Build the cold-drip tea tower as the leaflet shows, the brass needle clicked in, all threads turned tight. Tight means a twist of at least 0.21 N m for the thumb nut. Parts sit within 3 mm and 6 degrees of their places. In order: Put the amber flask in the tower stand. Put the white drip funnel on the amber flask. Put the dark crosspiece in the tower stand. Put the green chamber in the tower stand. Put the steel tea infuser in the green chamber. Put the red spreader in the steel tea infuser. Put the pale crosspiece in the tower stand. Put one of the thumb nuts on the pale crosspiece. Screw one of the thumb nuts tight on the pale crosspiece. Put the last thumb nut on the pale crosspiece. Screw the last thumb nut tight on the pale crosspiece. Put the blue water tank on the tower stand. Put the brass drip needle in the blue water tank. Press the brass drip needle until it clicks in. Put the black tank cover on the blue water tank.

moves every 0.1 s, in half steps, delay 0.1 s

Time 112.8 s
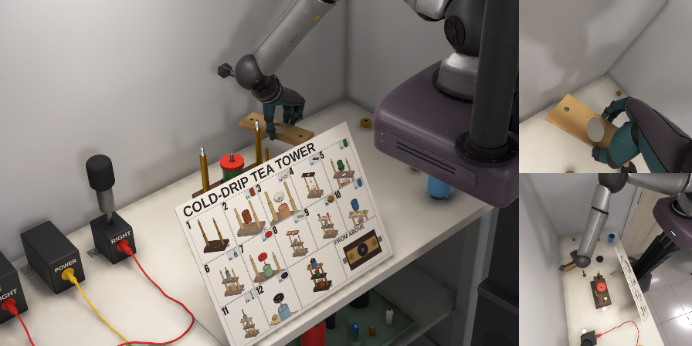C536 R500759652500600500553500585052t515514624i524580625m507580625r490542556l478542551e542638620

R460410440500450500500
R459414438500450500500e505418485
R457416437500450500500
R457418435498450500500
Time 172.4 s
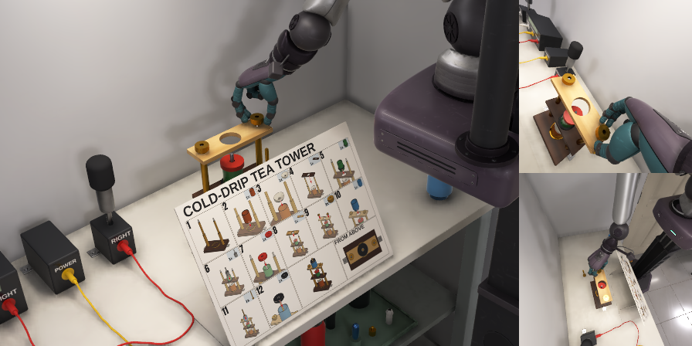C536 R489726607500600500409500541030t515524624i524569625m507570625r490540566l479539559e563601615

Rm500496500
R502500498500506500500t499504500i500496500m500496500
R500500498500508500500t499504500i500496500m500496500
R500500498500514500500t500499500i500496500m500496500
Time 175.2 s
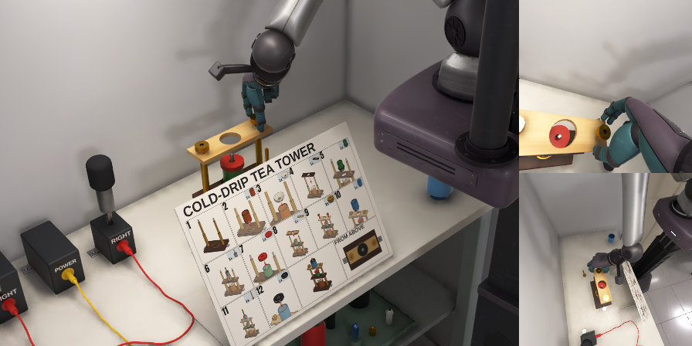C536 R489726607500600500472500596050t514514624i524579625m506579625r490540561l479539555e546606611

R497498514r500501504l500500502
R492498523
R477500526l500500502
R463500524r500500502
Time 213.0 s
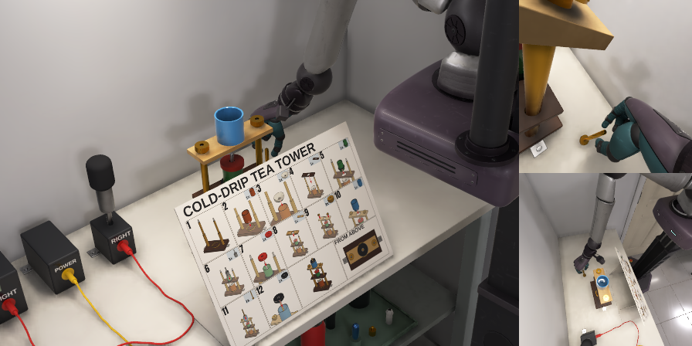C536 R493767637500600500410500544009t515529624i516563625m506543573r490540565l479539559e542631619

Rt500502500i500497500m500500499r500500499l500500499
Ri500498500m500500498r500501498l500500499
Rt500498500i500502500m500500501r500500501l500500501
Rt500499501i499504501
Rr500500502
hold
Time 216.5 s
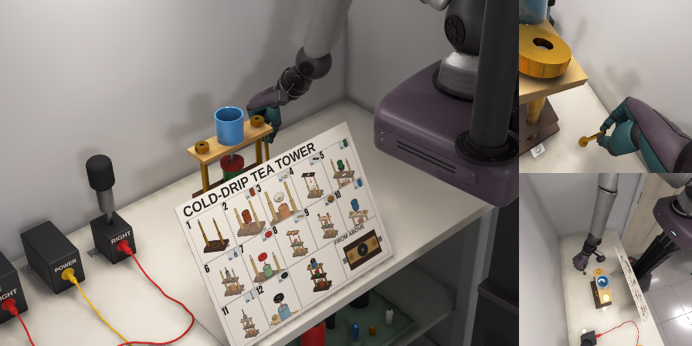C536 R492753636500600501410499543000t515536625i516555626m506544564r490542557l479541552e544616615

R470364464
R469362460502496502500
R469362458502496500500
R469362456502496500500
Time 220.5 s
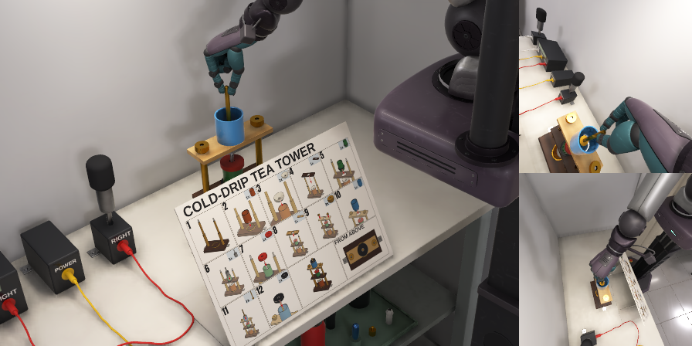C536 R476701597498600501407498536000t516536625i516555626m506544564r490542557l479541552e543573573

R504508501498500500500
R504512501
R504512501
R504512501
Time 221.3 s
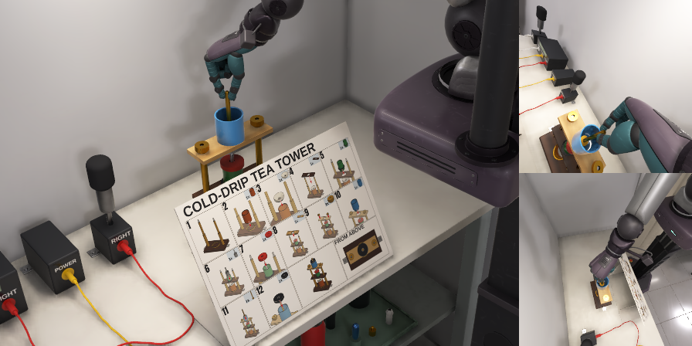C536 R475705597498600500407498536000t516536625i516555626m506544564r490542557l479541552e540575575

R504514499
R504512501
hold
hold
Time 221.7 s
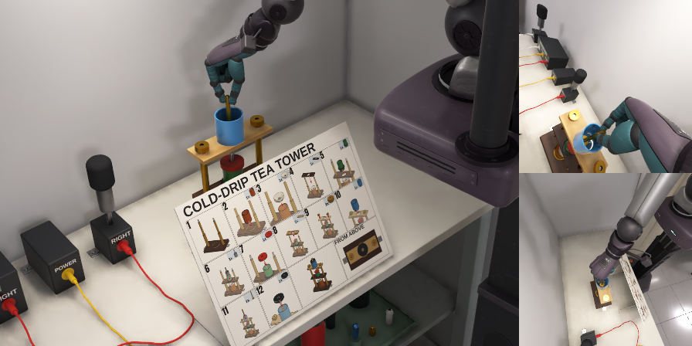C536 R476707597498600500407498536000t516536625i516555626m506544564r490542557l479541552e539577575

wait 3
Rt501506498i501494498
Rt500501500i500499500
Rt500498500i500502500
Rt500496500i500503500
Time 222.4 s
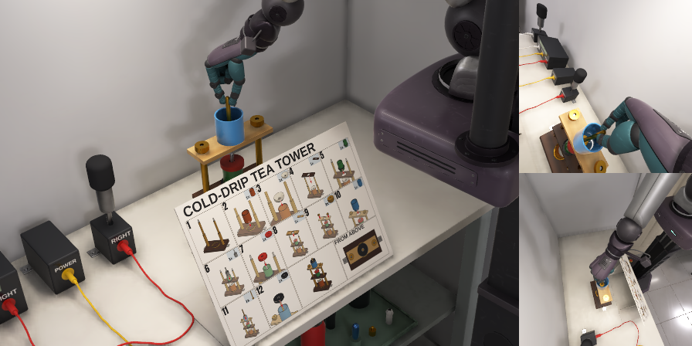C536 R476707597498600500407498536000t515535625i516556627m506544564r490542557l479541552e539577575

Rt500493499i499508499m500500502r500500501l500500501
Rt500493499i499508499r500498503
Rt500497499i499506499m500497505r500499506l501497503
Ri500502500m500498505r500499505l501498505
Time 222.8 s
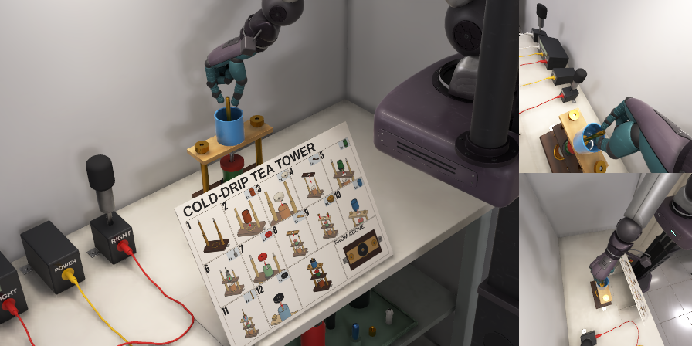C536 R476707597498600500407498536010t515529625i515563626m506544566r490541559l478541553e539577575

Rt500502500r500500504
R502492500i500499500m500500502
R502486500m500500502r500500502l500500502
R504476501m500500502
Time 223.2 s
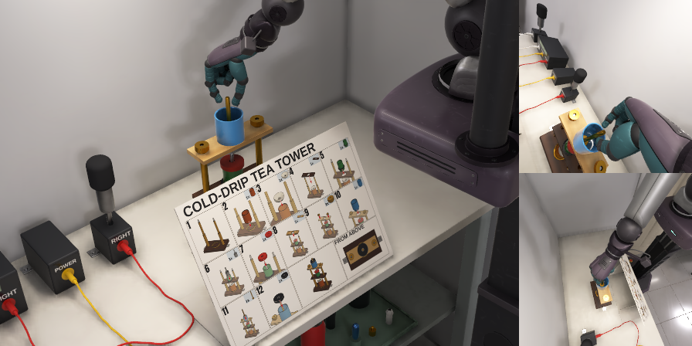C536 R475707597498600500407499536008t515530624i515564626m506542571r490540564l479539558e539576575

R506472499
R509472498m500501502l500500501
R514478492500500498500
R518486491
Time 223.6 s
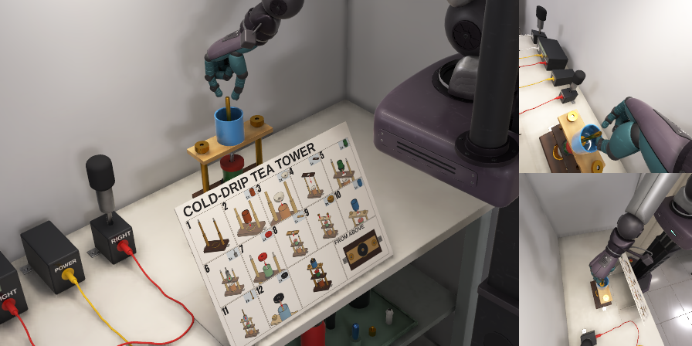C536 R476703597498600500407498536008t515530624i515564626m506542573r490540566l479539559e543574574

R522492490m500501501
R520498491
R518498493
R511498496500500498500
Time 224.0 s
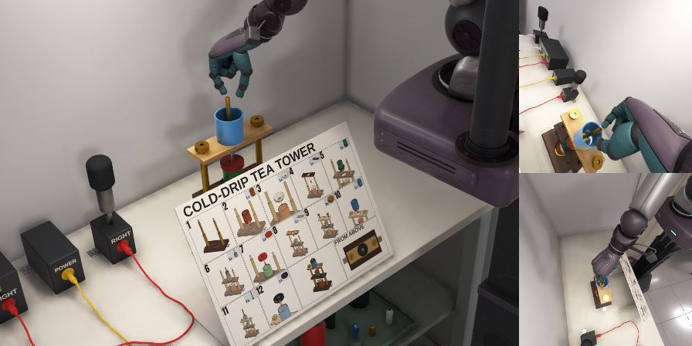C536 R479702595499600500407499536008t515530624i515564625m506543574r490540566l478539560e544572572

R507498497
hold
hold
hold
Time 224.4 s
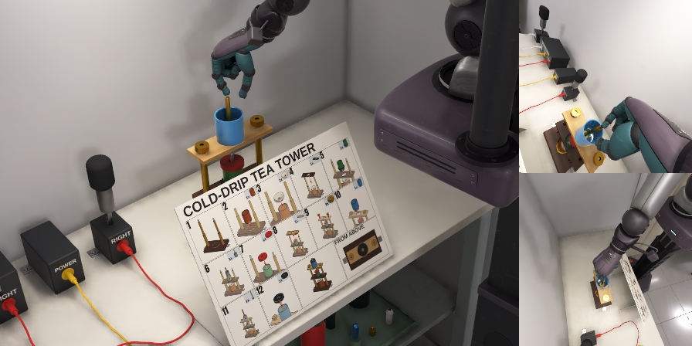C536 R479702595500600500407500536009t515530624i515564625m506543574r490540566l478539560e544572572

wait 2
R504502501
R502506500
R502510500
R502514500
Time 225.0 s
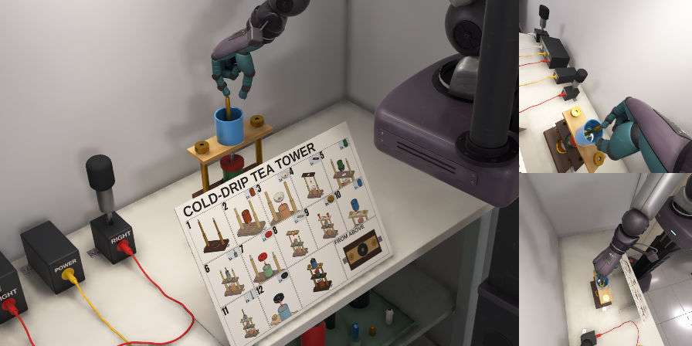C536 R479703595500600500407500536009t515530624i515564625m506543574r490540566l478539560e543573572

R502516500
R504520499
R506524499
R507528497i499504501
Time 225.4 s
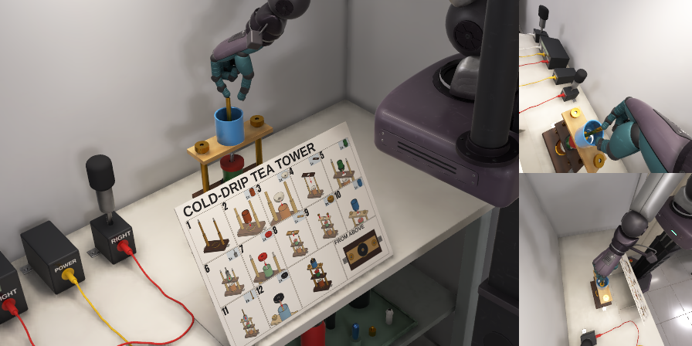C536 R479704595499600501407498536006t515530624i516558624m506543574r490540566l478539560e542573572

Ri499506502
R509526498i498510504
Ri498513505
R511524496i498512504
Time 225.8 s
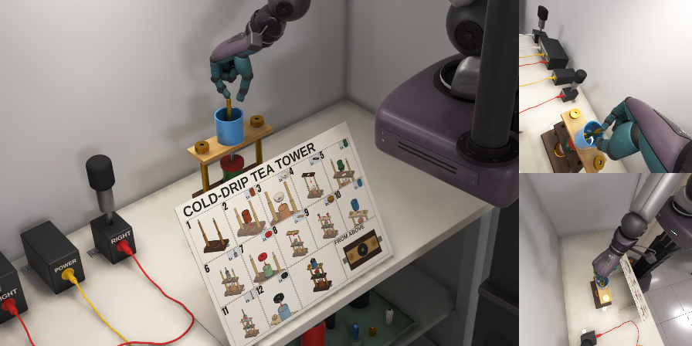C536 R478704595498600501407497536005t515530624i516557624m506543574r490540566l478539560e541574572

R511518496i498514504
R511510498i498514503
R511500498i498514503
R509492498i498513502
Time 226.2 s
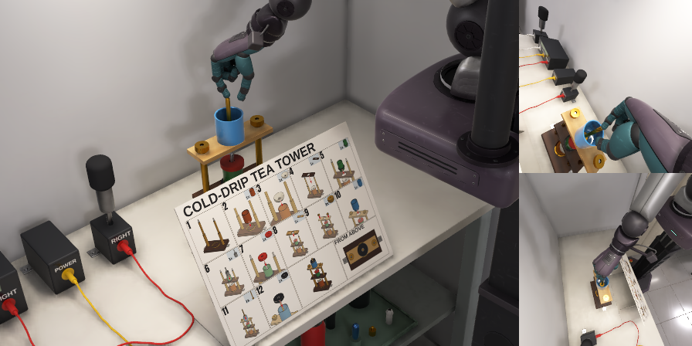C536 R479703595498600501407498536008t515530624i515562625m506543574r490540566l478539560e542573572

R504488499
R502486500
R502486500i500497499
Ri501492499
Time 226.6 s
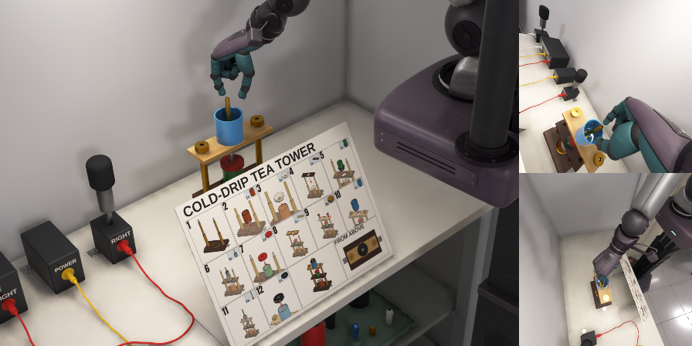C536 R479702595500600500407500536013t515530624i514572627m506543574r490540566l478539560e544572572

Ri501492499
Ri501495499
hold
hold
hold
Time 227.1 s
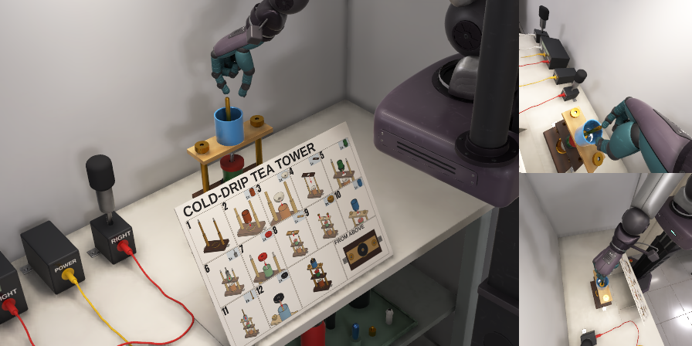C536 R479701595500600500407500536009t515530624i515564625m506543574r490540566l478539560e545572572

R510506512498504502500t500494500i500506500
R518514524495510503500t500482500i500518500
R529526540491518506500t500472500i500528500
R542538548486526508500
R559554556484534509500
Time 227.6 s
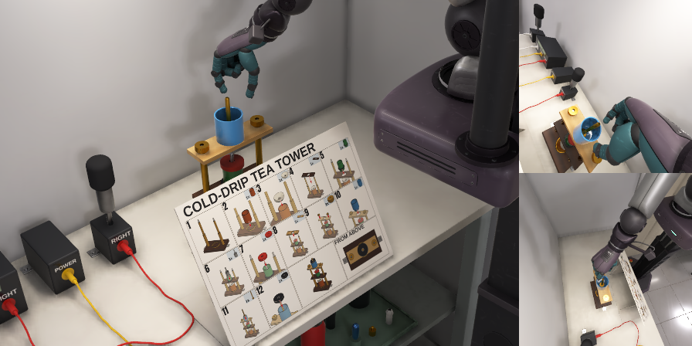C536 R482704598498600497409500541040t515510625i515586626m506543574r490540566l478539560e545574577

R575566558482538511500
R585578556481542513500t500498500
R592586553481544515500
R595592548481544517500
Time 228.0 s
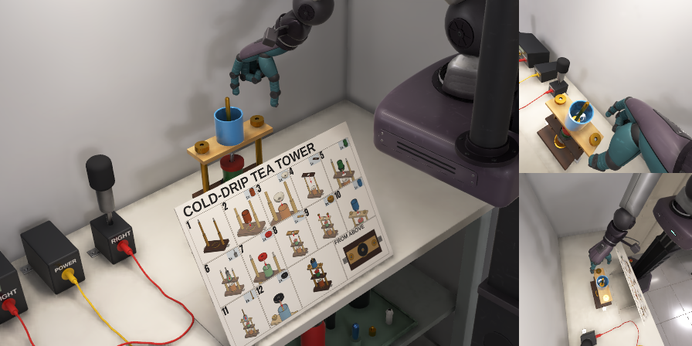C536 R492714607491599488419500559052t515501625i515592625m506543574r490540566l478539560e547582591

R598598542480544519500e525590608
R597600536482544519500e533602610
R597602534484546521500e543614610
R596602530484546521500e554624605
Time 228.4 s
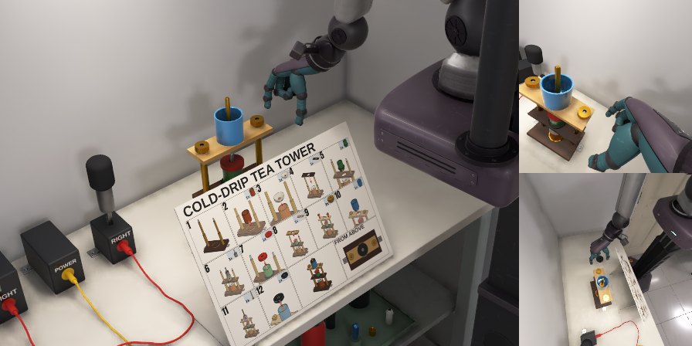C536 R507730614478596482436500577052t515501625i515593625m506543574r490540566l478539560e551597608

R598604530486546522500
R597606526488544522500
R593606523490544523500
R592608521492544523500
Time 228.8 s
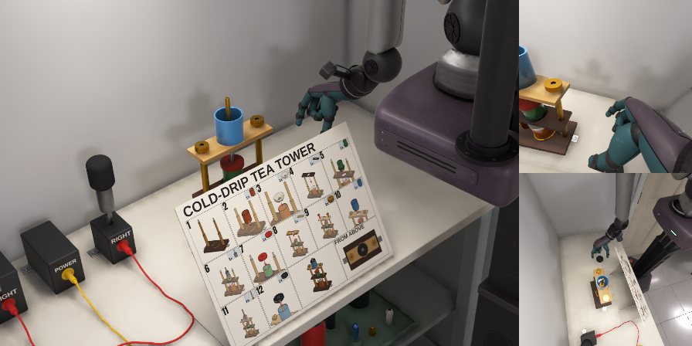C536 R521746619462591482457500590052t515501625i515593625m506543574r490540566l478539560e563618623

R590608520491546525500
R588608518493546525500
R585608515496544524500
R575602514498540522500
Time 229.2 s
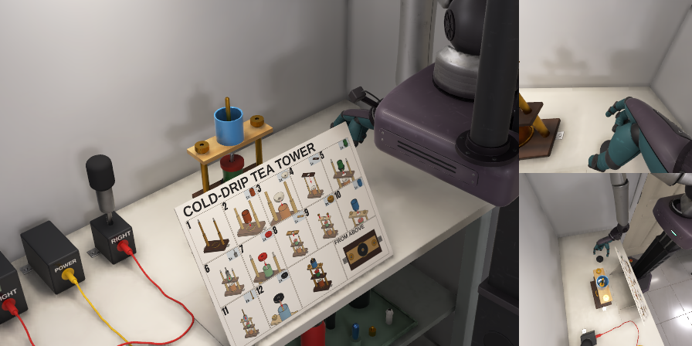C536 R534763623446584489480500598052t515501625i515593625m506543574r490540566l478539560e578642629

R561596509498534520500
R541582508499526516500
R524566504500518510500
R510544502
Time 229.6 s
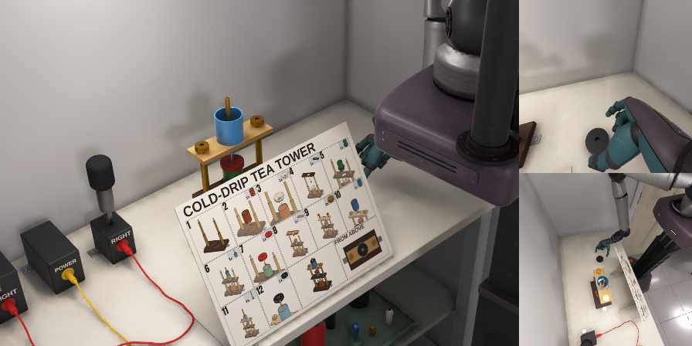C536 R543778625437577499498500600052t515501625i515593625m506543574r490540566l478539560e588660628

hold
hold
R500502498
hold
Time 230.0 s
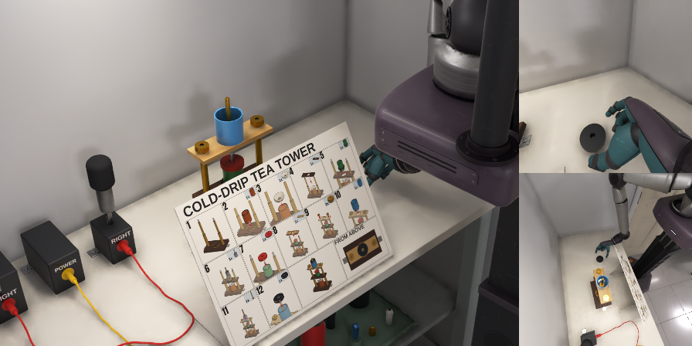C536 R544782626436577501501500600052t515501625i515593625m506543574r490540566l478539560e588663627

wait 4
R498500498
hold
hold
R492508497500500502500t500502500i500497500
R482516497t500504500i500495500m500500498r500500498l501501498
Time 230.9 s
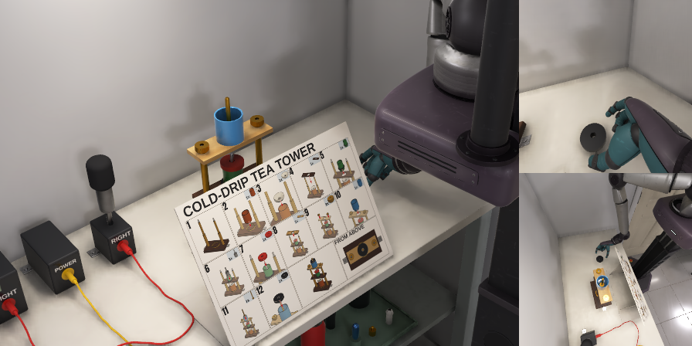C536 R543782626436577501501500600052t515501625i515592625m506543574r490540566l478539560e588664627

R474528497t500501500i500498500m499500500r500500501l501500500
R470532499t500504500i500496500m500500498r500500499l500500499
R472532497t500500499i500501500m500500501r500500501l500500501
R478526500t500500499
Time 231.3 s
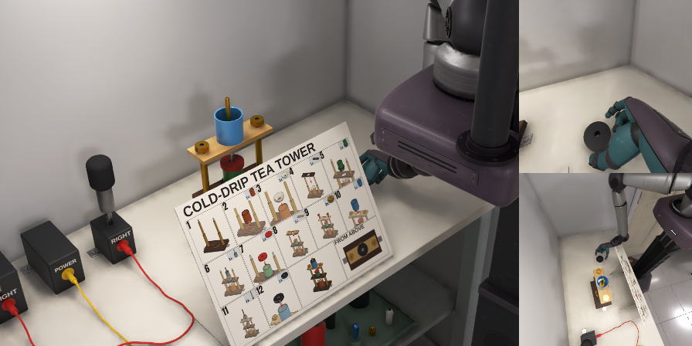C536 R539786625435576501501500600047t515504625i516588625m506543573r490540565l479539559e586668626

R484518499t500499500
hold
hold
hold
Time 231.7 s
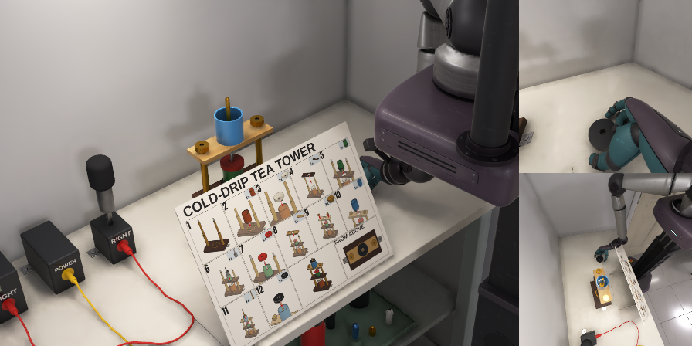C536 R537789626435576501501500600048t515503624i515590625m506543574r490540566l479539559e584670626

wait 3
Rt500512500i500489500
Rt500504500i500496500
Rt500503500i500497500
Rt500503500i500495500
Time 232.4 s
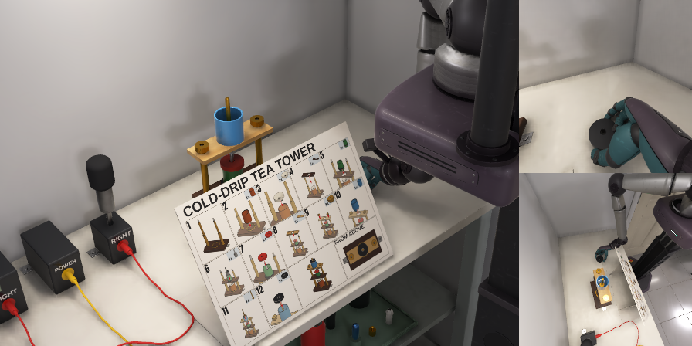C536 R537789626435576501501500600040t515509625i515584626m506543574r490540566l479539559e584670626

Rt500503500i500496500
Rt500503500i500495500
Rt500501500i500498500
Rt500505500i500494500m500500499r500500499l500500499
Rt501510499i501490499m500500497r500500497l500500497
Rt501512499i501489499l501500497
Rt501513499i501488499m500500497r500500497
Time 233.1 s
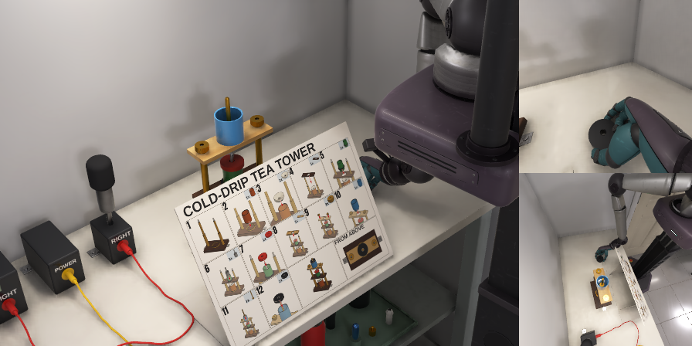C536 R537789626435576501501500600035t515512624i516579626m506544571r490540563l479539557e584670626

Rm500500497r500500497l501501498
Rm500500497l501501498
Rm500500497r500500497l500500498
Rm500500497r500501497l500500498
hold
Ri501488498m500500497r500501497l500501498
R500490498
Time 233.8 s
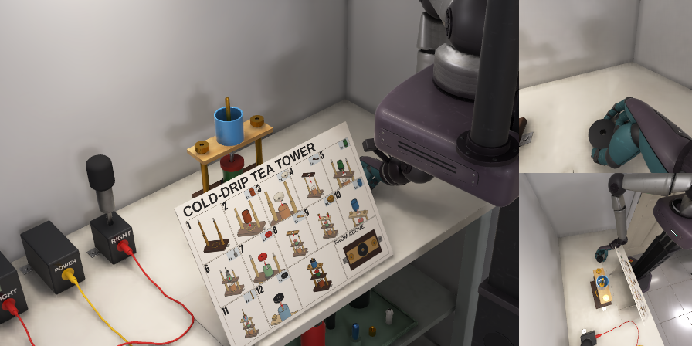C536 R537789626435576501501500600035t515512625i515579626m506544566r490541558l479540553e584670626

R500472498
R500448498m500501498r500501499l500501499
R500422498
R496398497500502502500
